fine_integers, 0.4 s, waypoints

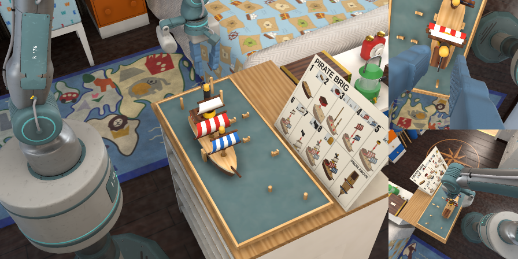R 494 121 370, -1 -5 -100, -96 -28 3, 29. Base. Camera 425 -875 1152, 2 70 -72, 99 -13 -10
49376,12116,37019,24709,-18614,299,2888,0,0,0

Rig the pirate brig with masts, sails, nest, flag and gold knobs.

49395,12152,37900,24702,-18612,299,2888,-7,21,0
